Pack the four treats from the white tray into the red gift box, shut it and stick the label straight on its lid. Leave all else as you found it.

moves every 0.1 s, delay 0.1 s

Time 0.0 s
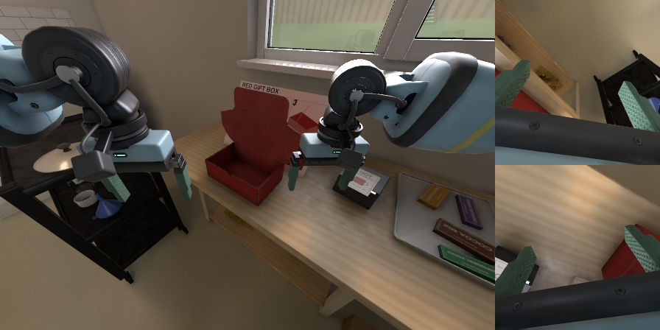C538 R544571317500600500400500497110e613526282 L461560301501600500400501497110e391519270 E499539

hold
E490500
E466500
E436500
E417501
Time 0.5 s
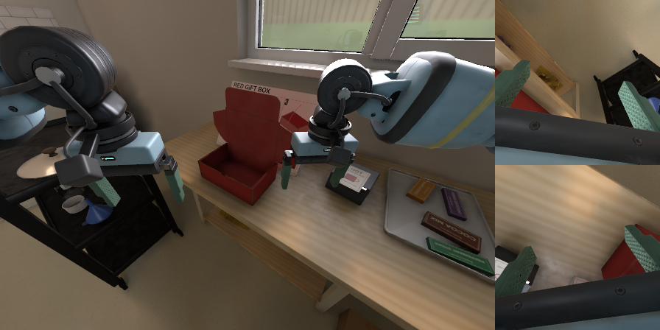C538 R537571319500600500401500490110e608526290 L456560298501600500401501489110e388519261 E494539

E419501
E442501
hold
hold
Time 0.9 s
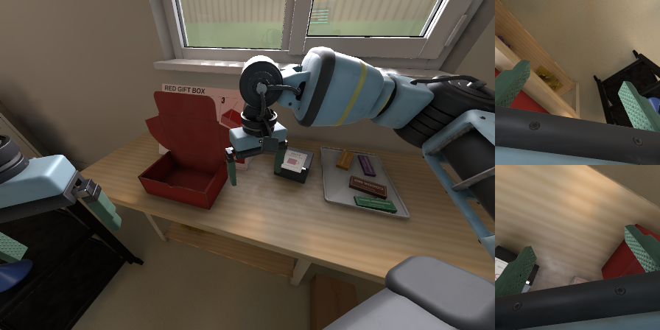C539 R507571325500600500409500459110e584526319 L436560279501600500409501459110e383518223 E476539

hold
hold
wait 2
R510501503500507500500 L503500493500500500490
R522503507500516500500 L507500484500500500468
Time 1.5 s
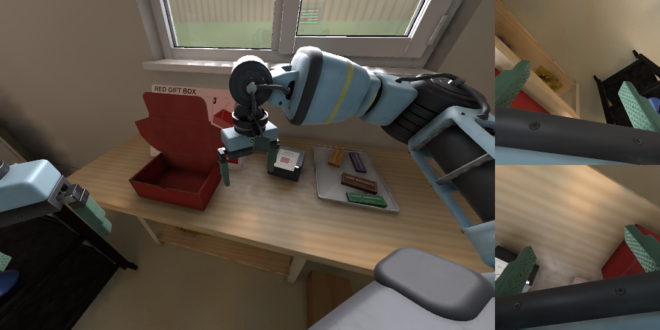C539 R505570325500600500410500457110e582526321 L435560277501600500410501457110e384518220 E475539

R538504512500525500500 L513499475
R549506516500533500491 L516499467500500500466
R556507519500538500500e548506483 L517500464e497493487
R559507520500541500485e547506480 L516500466
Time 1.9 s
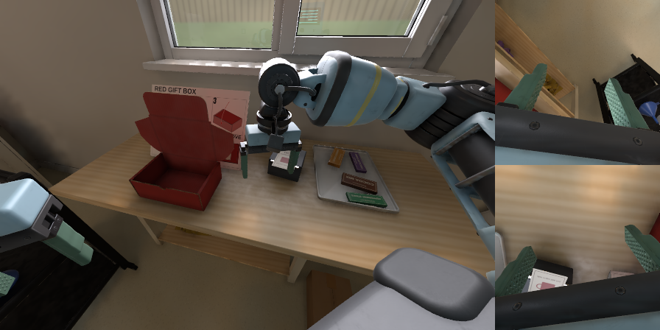C539 R520572330500600500400500492108e596529318 L440560267500600501410501457066e382518217 E475539

R560507520500541500500e544508478 L512499473
R560507520500541500493e540510477 L508499482
R559508520500541499500e538510475 L504500491
R559509519500541499492e533509475
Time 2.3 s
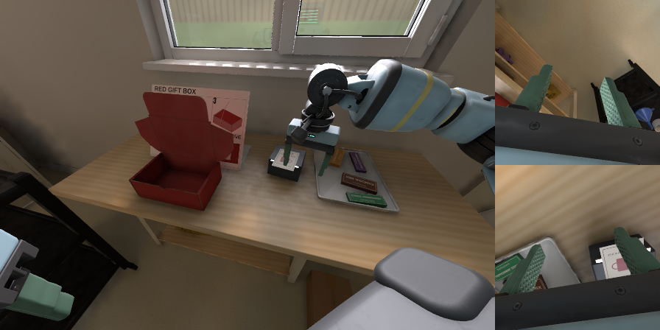C539 R546575339499600500414500552086e616532308 L445560255500600501410500457061e381515212 E475539

R560509519500541500500
R559510520500541500495
R558513519500540499500
R557516519500540499500
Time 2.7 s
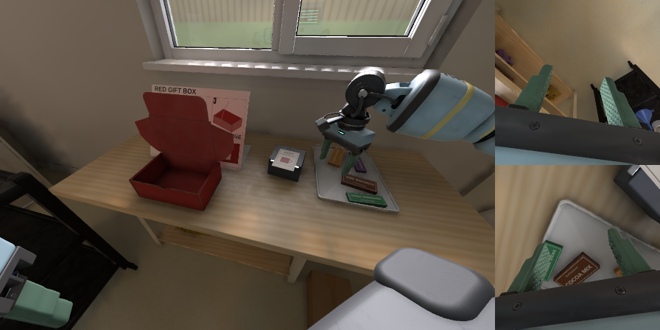C539 R571580348499600500461500592073e629537298 L446560254500600501410501457061e381515212 E475539

R553519517500537499500
R547521515501532499500
R535519512501524500500
R523514508500516500500
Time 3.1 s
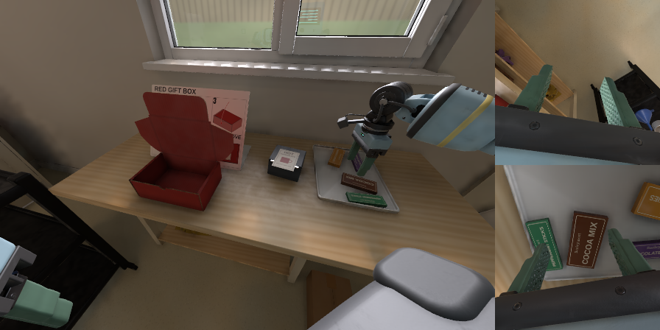C539 R594588356500600500516500599073e635541291 L446560254500600500410501457061e381515212 E475539

R511507504
R503502501501502499500
hold
L501500500
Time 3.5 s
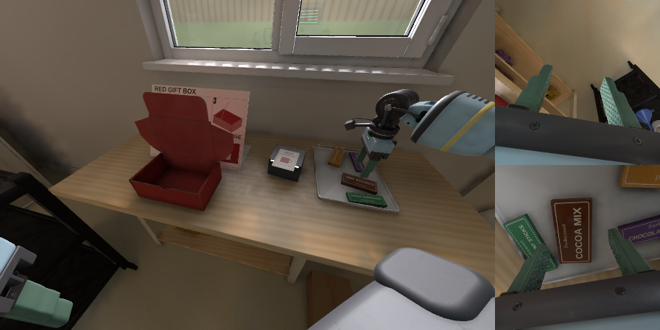C539 R601591358500600500531500595073e636541290 L446560254500600500410501457061e381515212 E475539

hold
B505504495
B514511487
B523519478
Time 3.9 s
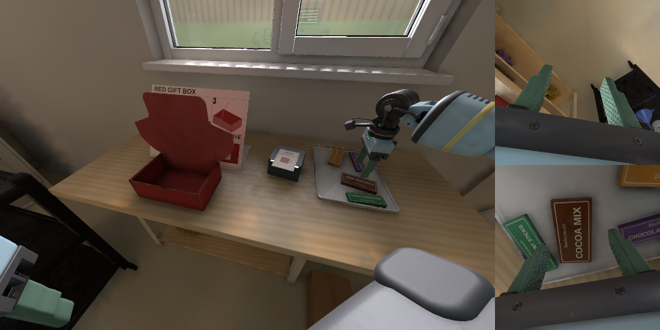C539 R600591359500600500531500595073e636542290 L446560255500600501410500457061e381515213 E475539

B530525471
B535529467
B537530465
B537529466
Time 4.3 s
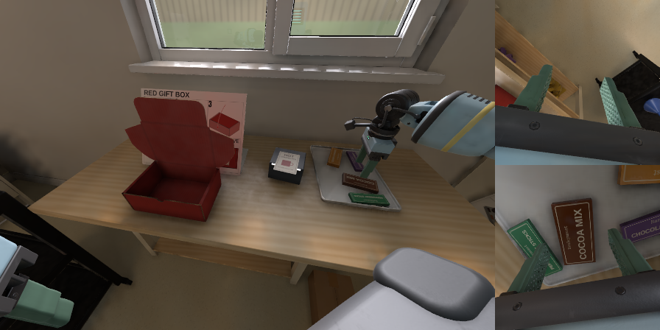C539 R601591358500600500531499595073e636541290 L446560255500600500410500457061e381515213 E475539

B533526470
B526521476
B517514483
B507506492
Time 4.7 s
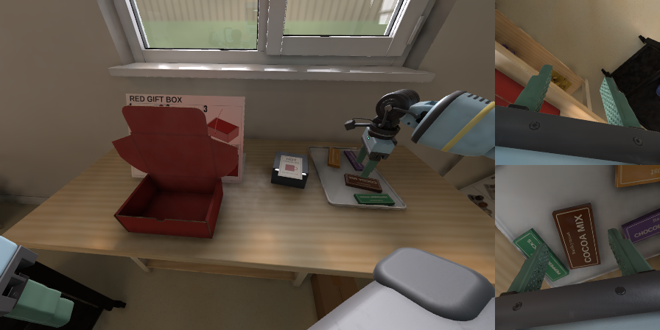C539 R601591358501600500531500595073e637541289 L446560254501600500410501457061e382515212 E475539

hold
hold
hold
hold
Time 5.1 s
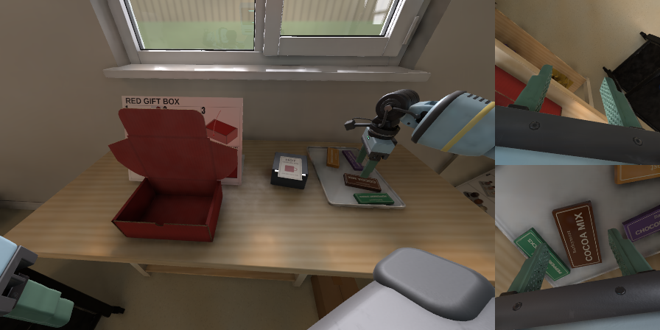C539 R600591358500600500531500595073e636541290 L446560254500600500410500457061e381515213 E475539

hold
L500500500
hold
hold
R504507499
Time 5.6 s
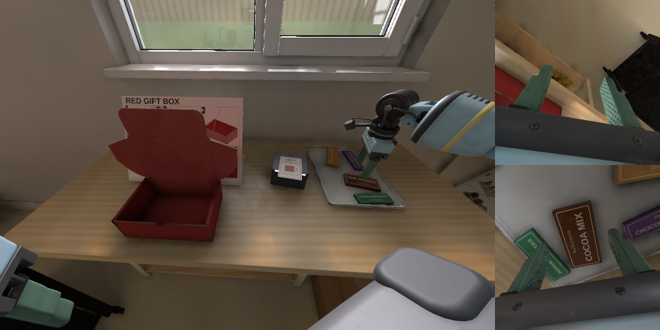C539 R601591358500600500531500595073e636541290 L446560255500600500410500457061e381515212 E475539

R508515497
R512522496
R512524496500499500500
R509523497
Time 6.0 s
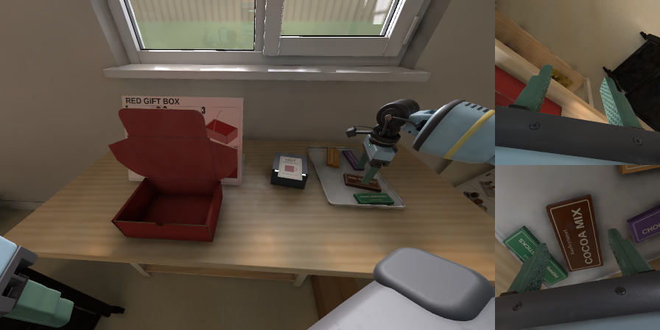C539 R604599357500600500530500595073e638542288 L446560255500600500410501457061e381515212 E475539

R504520499
R502517500
R501514499
R500508499
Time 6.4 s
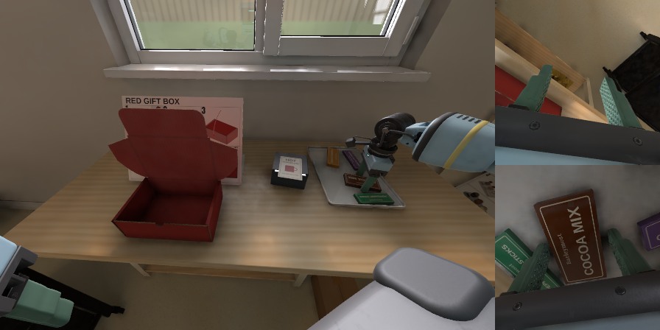C539 R606607357500600500530500595073e638544287 L446560254500600500410501457061e381515212 E475539

R500505500
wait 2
R500503499500500500482
R500500500500500500473
hold
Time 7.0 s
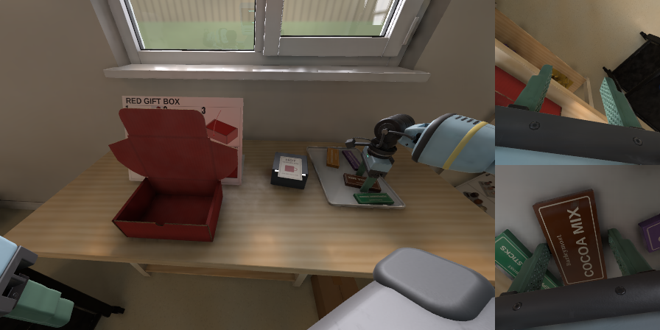C539 R606607357500600500530500595073e638544287 L446560255500600500410501457061e382515213 E475539

hold
hold
R500500500
hold
